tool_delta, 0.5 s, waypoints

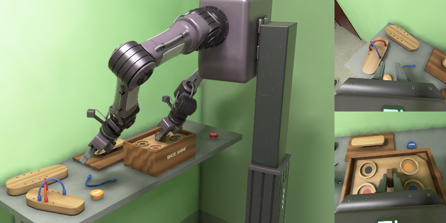R -30 618 1574, -48 78 40, 64 0 77, 15. L -282 578 1280, -66 75 11, 16 0 99, 29. Base. Camera 729, 0 31 95, 100 0 0

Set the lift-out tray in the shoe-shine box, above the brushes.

R492500509500500500492 L500500500 B500500500
